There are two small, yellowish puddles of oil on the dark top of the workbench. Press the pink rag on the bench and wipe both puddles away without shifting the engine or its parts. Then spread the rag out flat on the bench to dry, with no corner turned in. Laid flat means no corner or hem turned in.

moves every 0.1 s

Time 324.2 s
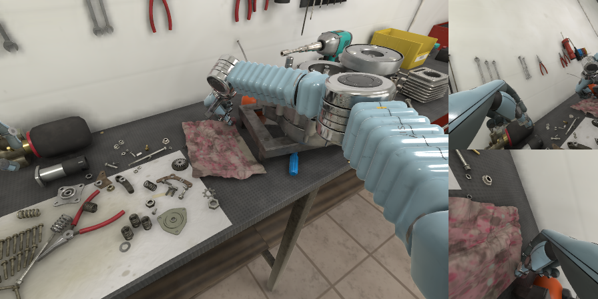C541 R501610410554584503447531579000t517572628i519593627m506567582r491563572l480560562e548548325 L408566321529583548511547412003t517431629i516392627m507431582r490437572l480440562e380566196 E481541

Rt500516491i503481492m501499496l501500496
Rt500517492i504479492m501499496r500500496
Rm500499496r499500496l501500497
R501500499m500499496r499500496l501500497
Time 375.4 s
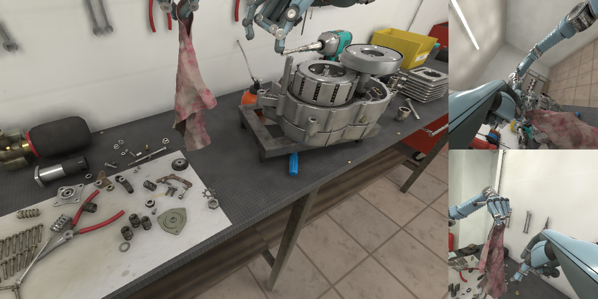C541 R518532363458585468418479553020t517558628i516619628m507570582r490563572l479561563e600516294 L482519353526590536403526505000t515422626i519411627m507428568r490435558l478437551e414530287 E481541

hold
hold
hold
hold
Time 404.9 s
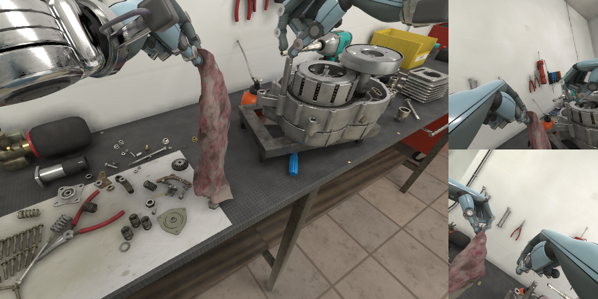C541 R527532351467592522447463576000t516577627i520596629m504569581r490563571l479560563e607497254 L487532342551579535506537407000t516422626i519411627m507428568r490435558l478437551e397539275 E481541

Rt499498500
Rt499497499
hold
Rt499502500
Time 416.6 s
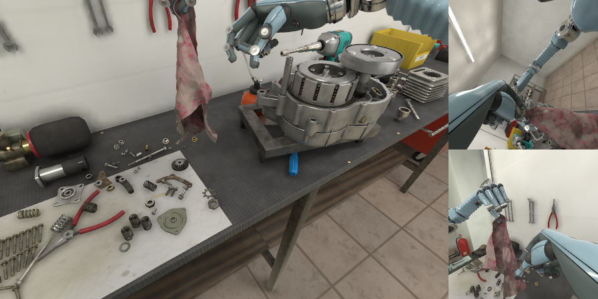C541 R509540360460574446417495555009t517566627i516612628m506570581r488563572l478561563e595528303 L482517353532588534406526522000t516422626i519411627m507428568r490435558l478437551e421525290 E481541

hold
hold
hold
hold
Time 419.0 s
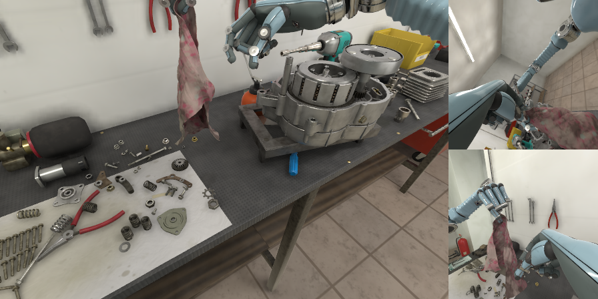C541 R508541360460574446417495555009t517566627i516612628m506570581r488563572l478561563e595528303 L482517353532588534406526522000t516422626i519411627m507428568r490435558l478437551e421525290 E481541

R496504497499503501500
R494505495499504501500
R493506494498505501500
R491508494498506501500
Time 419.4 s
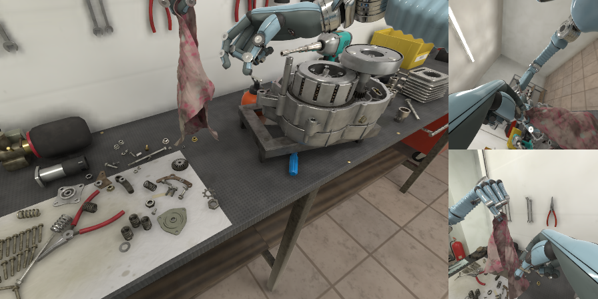C541 R505544358455572447421495561009t517566627i516612628m506570581r488563572l478561563e597528301 L482517353532588534406526522000t516422626i519411627m507428568r490435558l478437551e421525290 E481541

R491509493499506502500
R491508493499506502500
R492507494498506501500
R494506495498505501500m499500501
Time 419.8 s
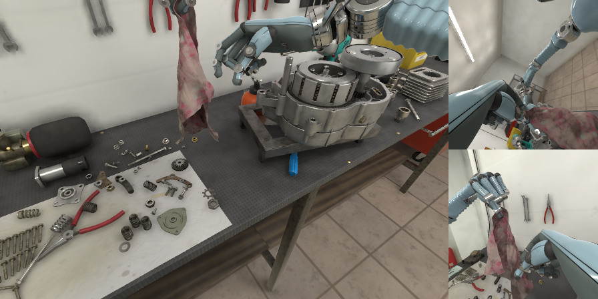C541 R501547356449570450427495568009t517566627i516612628m506570581r488563572l478561563e600527298 L482517353532588534406526522000t516422626i519411627m507428568r490435558l478437551e421525290 E481541

R495504496499503501500
R497502497
R499501499500501500500
hold
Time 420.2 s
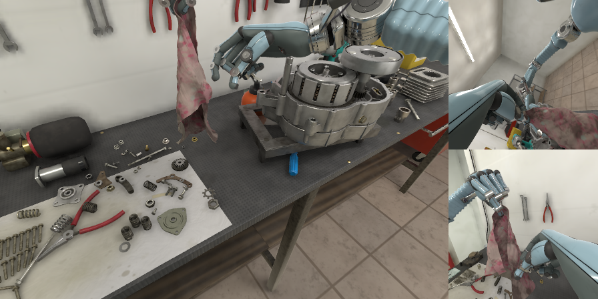C541 R500548355447569451429495570009t517566627i516612628m506570582r488563572l478561563e601527297 L482517353532588534406526522000t516422626i519411627m507428568r490435558l478437551e421525290 E481541

hold
hold
R499500498
R499500496499502501500
R500501493497503502500t499500500m501500500
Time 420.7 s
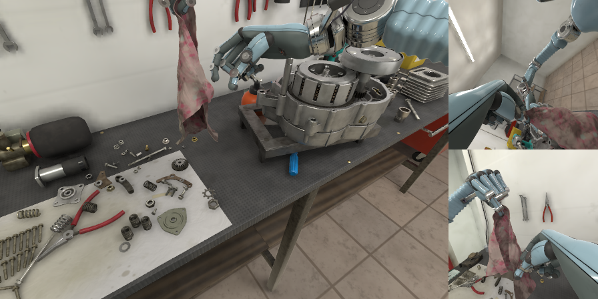C541 R500548354445568451430495571008t517566627i516612628m506570582r488563572l478561563e602527296 L482517353532588534406526522000t516422626i519411627m507428568r490435558l478437551e421525290 E481541

R500502491495504503500
R499503490495505503500
R499503489494506504500m501500500
R499503488494506504500
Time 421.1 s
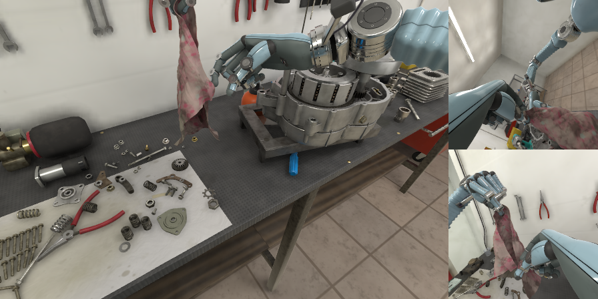C541 R499549350438561450436498577008t517566627i516612628m507569582r488563572l478561563e605525292 L482517353532588534406526522000t516422626i519411627m507428568r490435558l478437551e421525290 E481541

R498503488495505503500
R497503490496503502500
R496502492497502502500
R496501494
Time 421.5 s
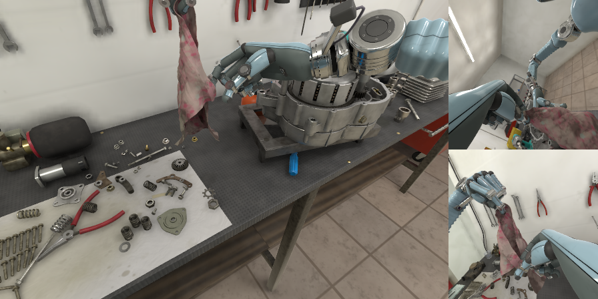C541 R497550346433556450440500580008t517566627i516612628m507569582r488563572l478561563e606524288 L482517353532588534406526522000t516422626i519411627m507428568r490435558l478437551e421525290 E481541

R495501494
R495501494m500501500
R495500495
R495500495m499500500r500500499
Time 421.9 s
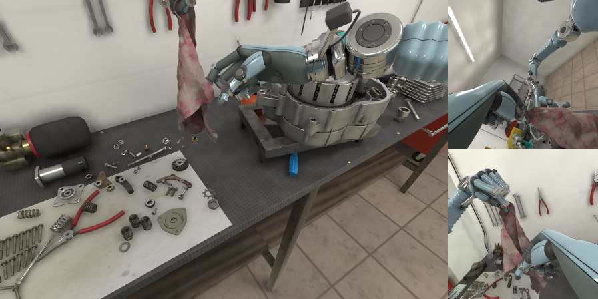C541 R495551343433556450440500580008t517566627i516612628m507570582r488563572l478561563e606523288 L482517353532588534406526522000t516422626i519411627m507428568r490435558l478437551e421525290 E481541

R495500495m500499500
R496500495
R497500495
R498500496r501500500
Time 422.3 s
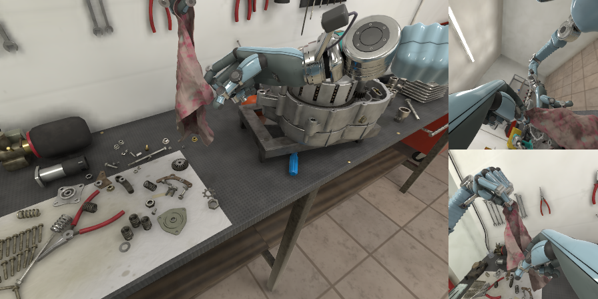C541 R494551341434556450440500580008t517566627i516612628m507569582r489563572l478560563e606523288 L482517353532588534406526522000t516422626i519411627m507428568r490435558l478437551e421525290 E481541

R498500496
R498500497
R499499498r501500500
hold
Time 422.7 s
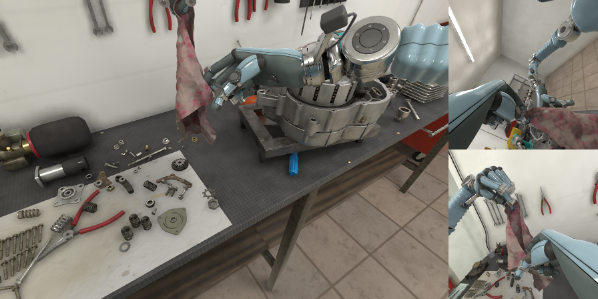C541 R493551340434556450440500580008t517566627i516612628m507569582r490563572l479561563e606523288 L482517353532588534406526522000t516422626i519411627m507428568r490435558l478437551e421525290 E481541

hold
hold
hold
hold
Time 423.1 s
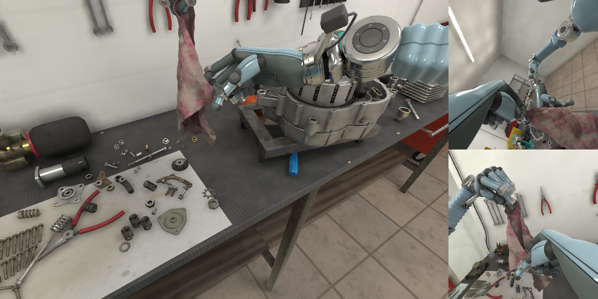C541 R493551341434556450440500580008t517566627i516612628m507569582r491563572l479561563e606523288 L482517353532588534406526522000t516422626i519411627m507428568r490435558l478437551e421525290 E481541

hold
hold
hold
hold
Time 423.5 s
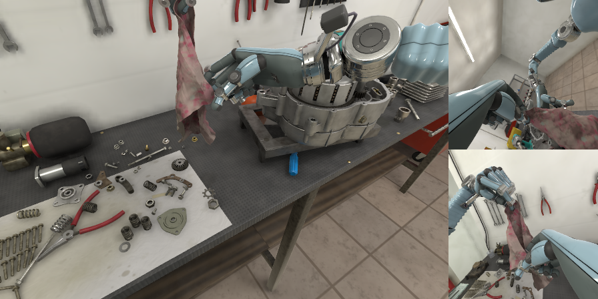C541 R493551341434556450440500580008t517566627i516612628m507569582r491563572l479561563e606523288 L482517353532588534406526522000t516422626i519411627m507428568r490435558l478437551e421525290 E481541

hold
hold
hold
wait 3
Rt499503500i500496500
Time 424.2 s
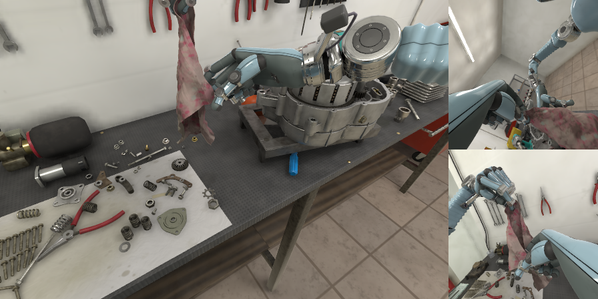C541 R493551341434556450440500580008t517566627i516612628m507569582r491563572l479561563e606523288 L482517353532588534406526522000t516422626i519411627m507428568r490435558l478437551e421525290 E481541

Rt499504502i500495500
R499500500t499505501i500495500
Rt499505499i500495500
Rt499504499i501495500
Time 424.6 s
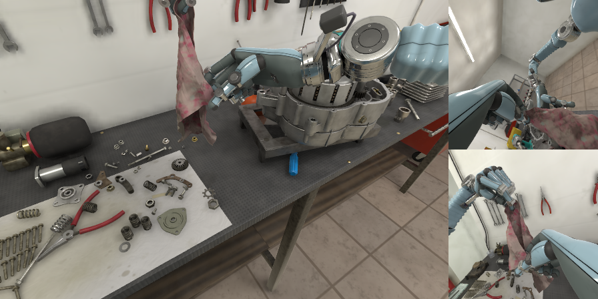C541 R493551341434556450440500580000t517572628i516607628m507568582r491563572l479561563e606523288 L482517353532588534406526522000t516422626i519411627m507428568r490435558l478437551e421525290 E481541

Rt499510498i501495500
Rt499501499i501495500
Rt498499500i500495500
Rt498505499i500495500
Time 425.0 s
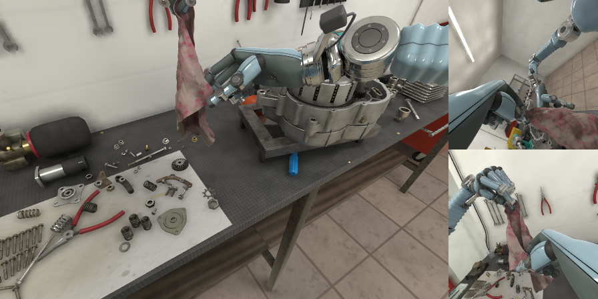C541 R493551341434556450440500580000t518578626i517603628m506567582r491563572l479561563e606523288 L482517353532588534406526522000t516422626i519411627m507428568r490435558l478437551e421525290 E481541

Rt498498500i500494499
Rt498497500i500494500
Rt498506498i500494500
Rt499501500i501495500
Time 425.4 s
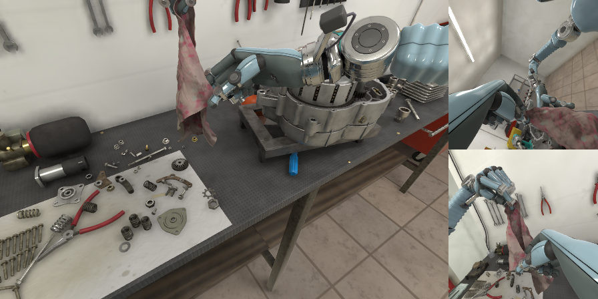C541 R493551341434556450440500580000t518578626i517598628m507569582r491563572l479561563e606523288 L482517353532588534406526522000t516422626i519411627m507428568r490435558l478437551e421525290 E481541

Rt499498500i501494500
Rt498499500
Rt498504499i501494500
Rt498503500
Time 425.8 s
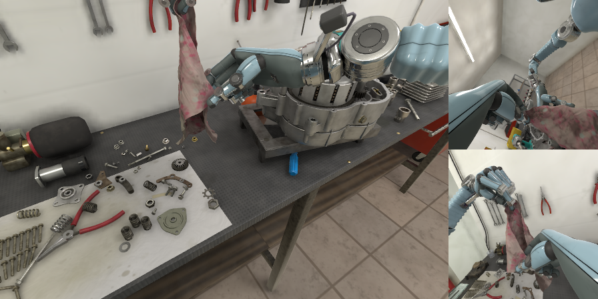C541 R493551341434556450440500580000t518578627i518595629m507568582r491563572l479561563e606523288 L482517353532588534406526522000t516422626i519411627m507428568r490435558l478437551e421525290 E481541

Rt498497500i500498499
Rt498503498i501488497m500500498r500500498l501500499
Rt499511495i503481493m501499496r500499496l501500497
Rt500519492i504476490l501500496
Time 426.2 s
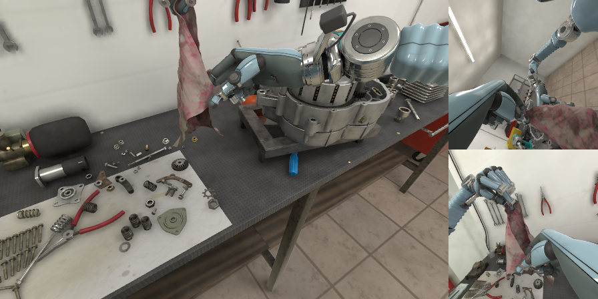C541 R493551341434556450440500580000t518575627i518591628m507569581r491563571l480561562e606523288 L482517353532588534406526522000t516422626i519411627m507428568r490435558l478437551e421525290 E481541

R500500500m500499496r500500496l501500496
R500500501r500500496l501500496
Rm500499496r500500496
R499499501m501499496r499500496l500500497
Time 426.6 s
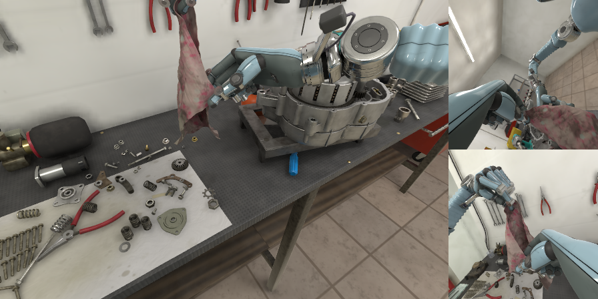C541 R493551341434556450440500580000t518576627i519591627m506567581r491562565l480561556e606523289 L482517353532588534406526522000t516422626i519411627m507428568r490435558l478437551e421525290 E481541

R499499502m501499496r499500496l500500497
R500500502m501499496r499500496l500500497
R500500502r500500496l500501497
Rm501499496r500501497l500501497
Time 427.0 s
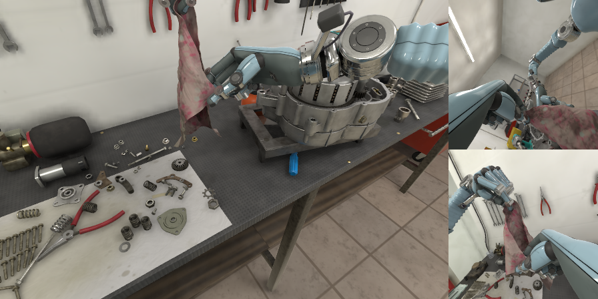C541 R493551342434556450440500580000t518576627i519590626m507566581r491562561l479561553e606524289 L482517353532588534406526522000t516422626i519411627m507428568r490435558l478437551e421525290 E481541

R499500501
R499500502r499502498l500501498
R500500502m501499496
R500499502
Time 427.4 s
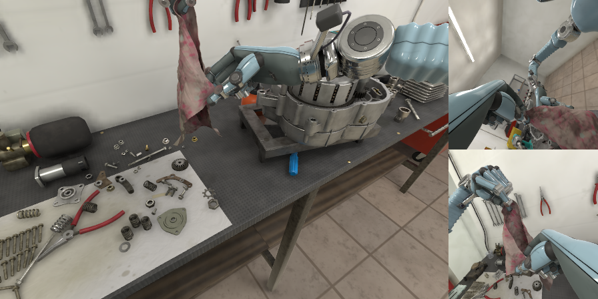C541 R493551343434556450440500580000t519576627i519590626m507565581r490563558l478563551e605524290 L482517353532588534406526522000t516422626i519411627m507428568r490435558l478437551e421525290 E481541

R499499501r500502499l501500500
R499500501
R499500502
R499500502
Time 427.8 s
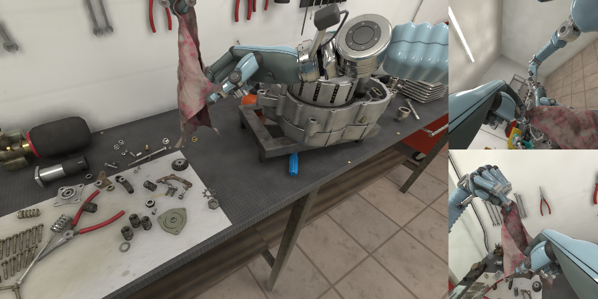C541 R492551344434556450440500580000t519576627i519590626m507565581r490565558l478563551e605524291 L482517353532588534406526522000t516422626i519411627m507428568r490435558l478437551e421525290 E481541

hold
R500499501
R500499501
hold
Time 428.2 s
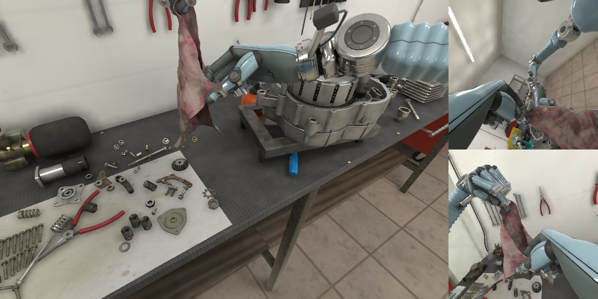C541 R492551345434556450440500580000t519576627i519590626m507565581r490565558l478563551e605525291 L482517353532588534406526522000t516422626i519411627m507428568r490435558l478437551e421525290 E481541

R500500500
hold
hold
hold
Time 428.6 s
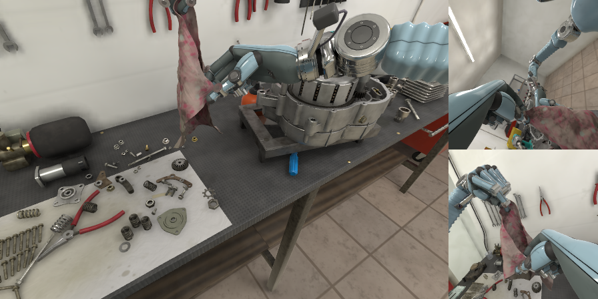C541 R492551345434556450440500580000t519576627i519590626m507565581r490565558l478563551e605525291 L482517353532588534406526522000t516422626i519411627m507428568r490435558l478437551e421525290 E481541

hold
hold
hold
hold
hold
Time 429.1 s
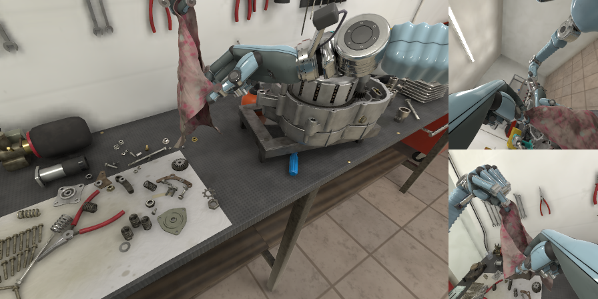C541 R492551345434556450440500580000t519576627i519590626m507565581r490565558l478563551e605525291 L482517353532588534406526522000t516422626i519411627m507428568r490435558l478437551e421525290 E481541

hold
hold
R501498500501500499500 L500500500499499500500
R503497501502501499500 L500500499498497499500
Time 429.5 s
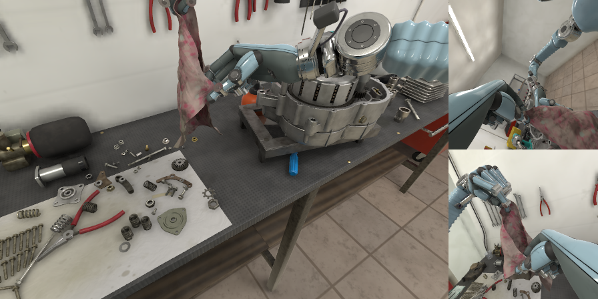C541 R492551345434557451440499580000t519576627i519590626m507565581r490565558l478563551e605524291 L482517353532589534406526520000t516422626i519411627m507428568r490435558l478437551e421525290 E481541

R506495501504501498500 L500500498496493499500
R508493501505501498500 L500501498494490498500
R509491502506501497500 L500502498493488497500
R511490503507501497500 L501502498492487497500
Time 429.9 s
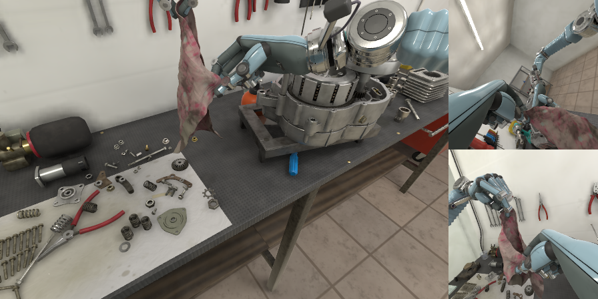C541 R496548346435563457441495581000t519576627i519590626m507565581r490565558l478563551e606522288 L482518352529591530405530502000t516422626i519411627m507428568r490435558l478437551e415529287 E481541

R512490503507501497500 L500502497492487497500e481506490
R512491502507501496500 L500502497492486497500
R511490502508501496500 L501502497492486497500
R511490503507502497500 L500502498492486496500
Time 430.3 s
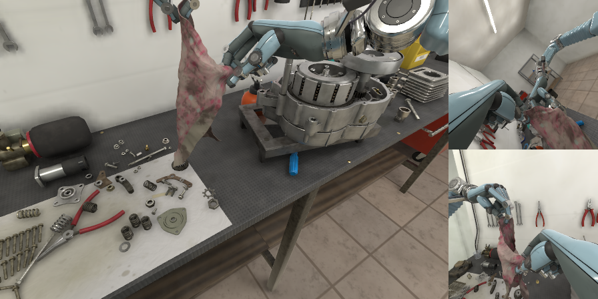C541 R501544348438570465442490581000t518576627i519590627m507565581r490565558l478563551e608519284 L482519351527593525407533481000t516422626i519411627m507428568r490435558l478437551e408532283 E481541

R512490503507502497500 L501502498492487496500
R511490502507501497500 L501501498492487497500
R511491502507501497500 L500502498492486497500m501503499
R511491502507501497500 L500502498492486497500
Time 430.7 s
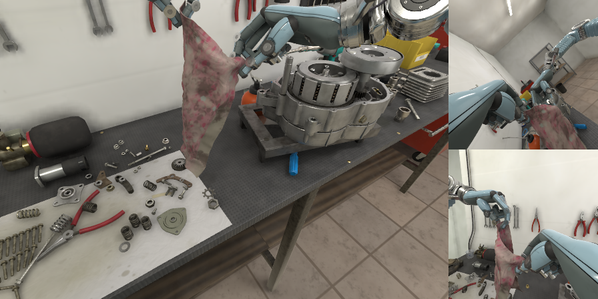C541 R507540350441577476444483581000t518576627i519590627m507565581r490565558l478563551e609516279 L483520350528594518417533455000t516422626i519411627m507428568r490435558l478437551e402531279 E481541

R511491502507502496500 L500503497492486496500
R511492502507502496500 L501503497494486495500
R510492500507502496500 L501504497495486494500
R509493500507503496500 L502504497496486492500
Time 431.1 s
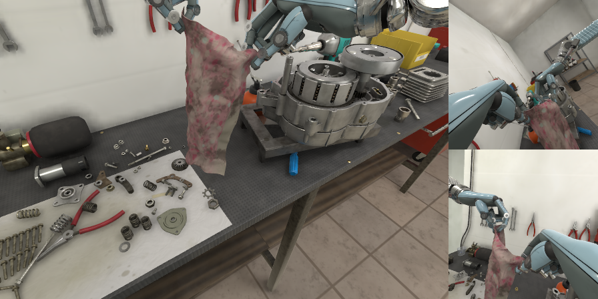C541 R512536351446583486445477580000t518576627i519590627m507565581r490565558l478563551e610513274 L483522349532594516432534435000t516422626i519411627m507428568r490435558l478437551e397530274 E481541

R508493500506503496500 L502505496497486492500e488497487
R508493500506503496500 L502505496498486492500e489495487
R509494499506503496500 L503504496498486492500
R509494499506503497500 L503504495498486491500
